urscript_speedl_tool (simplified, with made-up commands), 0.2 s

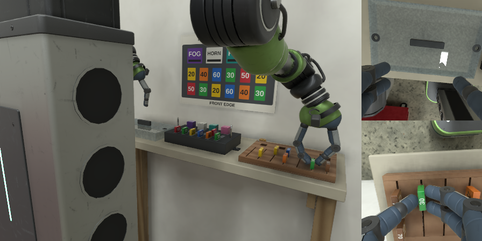R 349 225 579, 0 100 0, -86 0 51, 8, tips 0 -13 146, 12 12 146, -12 12 146. L -177 132 943, 1 100 4, 84 1 -55, 80, tips 0 50 145, 12 -48 147, -12 -48 147. Base. Camera 1118, 0 22 98, 100 -1 0

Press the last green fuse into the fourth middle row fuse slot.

right: speedl(in_tool([0.000, -0.001, -0.019, 0.00, 0.00, 0.00]), a=5)
right: rq_move(255)
right: set_thumb([0.000, 0.011, 0.000])
right: set_index([0.000, -0.015, 0.000])
right: set_middle([0.000, -0.015, 0.000])
left: speedl(in_tool([0.000, 0.000, 0.000, 0.00, 0.00, 0.00]), a=5)
left: rq_move(92)
left: set_thumb([0.000, 0.000, 0.000])
left: set_index([0.000, 0.000, 0.000])
left: set_middle([0.000, 0.000, 0.000])
set_base([0.000, 0.000, 0.00])
